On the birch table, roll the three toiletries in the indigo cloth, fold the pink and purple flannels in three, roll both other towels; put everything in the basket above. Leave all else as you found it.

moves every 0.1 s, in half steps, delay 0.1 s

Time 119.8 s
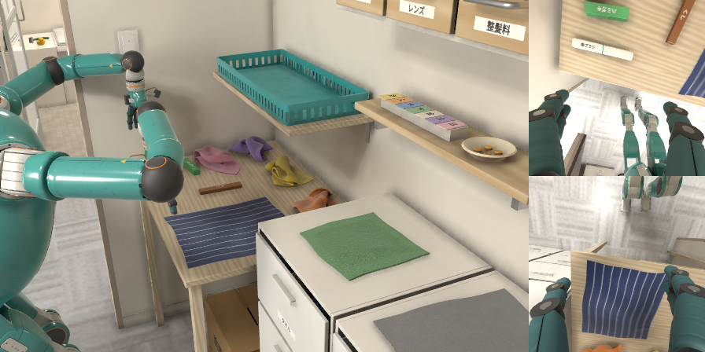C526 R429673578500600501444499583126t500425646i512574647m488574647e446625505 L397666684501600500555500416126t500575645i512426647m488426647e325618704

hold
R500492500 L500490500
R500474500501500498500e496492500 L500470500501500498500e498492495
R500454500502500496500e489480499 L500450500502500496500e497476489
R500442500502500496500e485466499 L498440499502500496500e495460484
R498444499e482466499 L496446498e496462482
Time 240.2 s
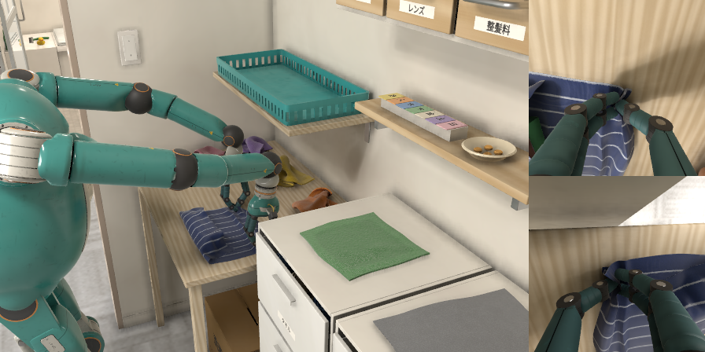C526 R494713584487599495408486462000t500493643i512505645m488504645e450634537 L476713638501600500592499538000t500507646i512495647m488495647e407626648

Ri500491496m500492496
R500502500t500511495
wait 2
Rm500491496
R500498500501500498500 L496502500
R498490499502500492500 L494494499501502498500
R493482496503500490500 L492482498503500495500
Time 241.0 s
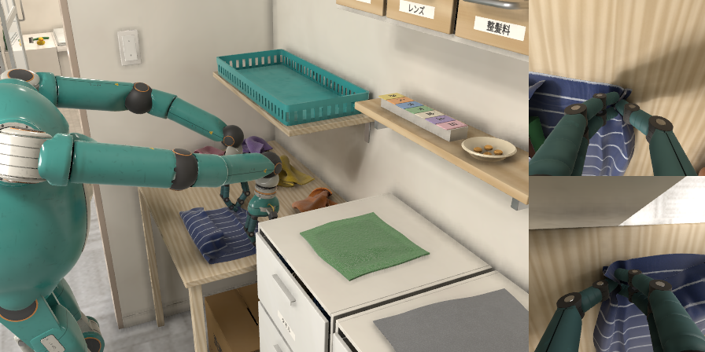C526 R494713584489599496408488462000t500493643i512505645m488504645e452633532 L475713637501600500592499538000t500507646i512495647m488496647e406625650

R490472494506500490500 L490468497503500495500
R487470495506500490500 L487464495503500495500
R485470494503500490500e516474451 L485462494501500494500
R483472493503500490500 L483466493500500496500e490458526
R483474493506500490500 L483470493503500495500
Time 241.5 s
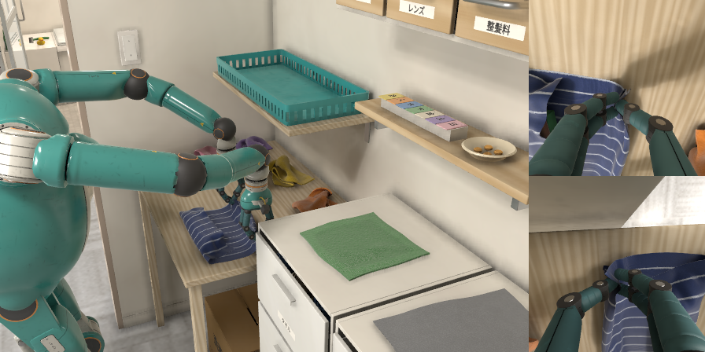C526 R491705583500600500408500462000t500493643i512505645m488504645e457627517 L472704636507600503592493538000t500507646i512495647m488495647e403614658

R482478492505500491500 L482472492504500493500
R482480492505500491500 L477474492502500492500
R479480493503500490500 L477476492502500492500
R477482492503500490500 L475476491504500493500
R477484492503500490500 L473480492504500493500
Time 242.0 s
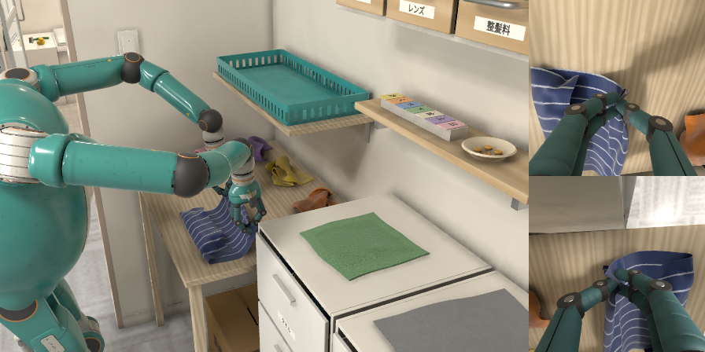C526 R486698581510599504408511462000t500493643i512505645m488504645e459624507 L466696634514599506591485538000t500507646i512495647m488495647e399604664

R474486490505500491500 L471482491502500492500
R471488491506500490500 L467486489502500492500
R467490489505500487500 L464488487505500491500
R464492487505500487500 L460492485506500490500
R460492485505500487500 L459492484504500489500
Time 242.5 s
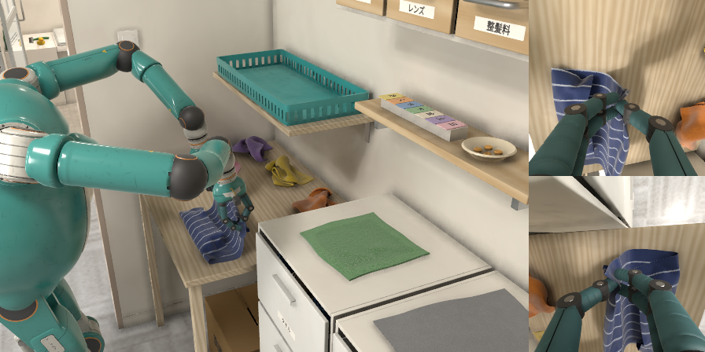C526 R478694578521597509410523463000t500493643i512505645m488504645e458622499 L457692631523597509590475537000t500507646i512495647m488495647e395597669

R460494485505500487500 L456494485503500490500
R459496487505500487500 L457496483505500491500
R462502486504500489500 L460500485506500490500e495492504
R466508488503500490500 L462508486506500490500e496498503
R467512489505500491500 L461516488505500491500e499510502
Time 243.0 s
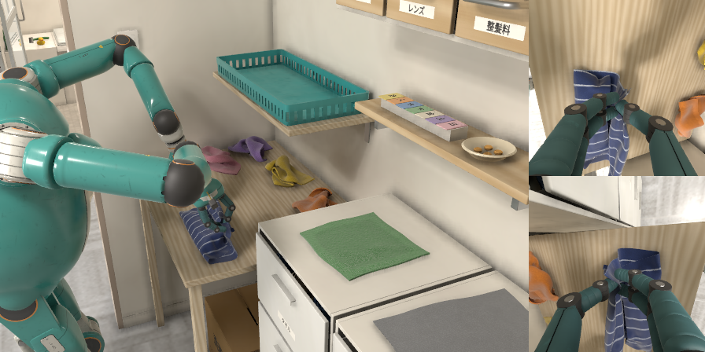C526 R468694574533593514414536465000t500493643i512505645m488504645e458623493 L446691627533593514587464535000t500507646i512495647m488495647e392595671

R469516490505500491500 L464522487503500490500e502518501
R470522488503500490500 L466528488503500490500
R473520492503500490500 L471526491505500491500
R474522493502500492500 L474526490504500493500
R477524492501500494500 L475530491501500494500
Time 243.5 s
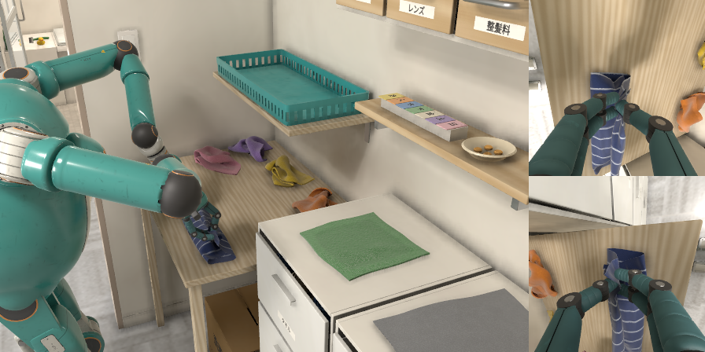C526 R460698571541589517417545466000t500493643i512505645m488504645e456628491 L437697624541590517583455534000t500507646i512495647m488495647e393602671

R479524493503500495500 L477530492501500494500
R481524494 L479530493502500497500
R483522493502500497500 L483526493502500497500
R489516496501500494500 L489520496502500497500e507520492
R492512498 L492512498502500497500
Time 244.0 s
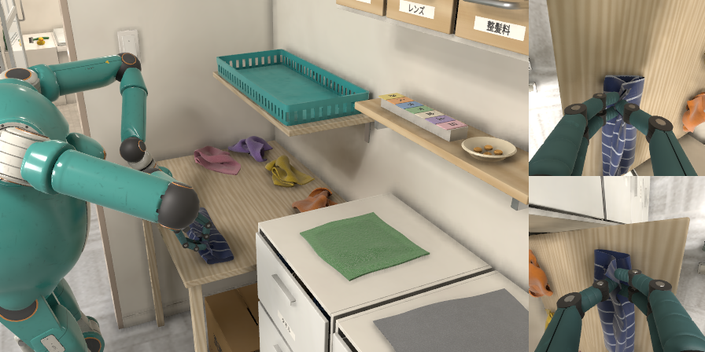C526 R455704569546587519419549467000t500493643i512505645m488504645e454634491 L431704621545587518581451533000t500507646i512495647m488495647e394610670

hold
L500502500
hold
hold
hold
